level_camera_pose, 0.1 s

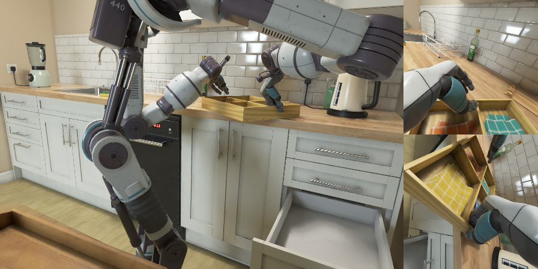R 346 171 1148, 52 85 4, -28 12 95, 1, tips 23 46 153, 32 66 155, 6 69 153. L 124 127 1463, 58 67 45, 53 11 -84, 30, tips 22 -33 153, 30 -83 155, 6 -83 155. Base. Camera 1128, 1 25 97, 100 -3 0
R587543537552585504472512595001t500500500i500500500m500500500 L531532616558567545553511416030t500500500i500500500m500500500 B500500500

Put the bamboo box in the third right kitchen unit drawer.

R586543537552585506470512595000t505530487i498485494m500493497 L531535616559567545552511415030t499500500
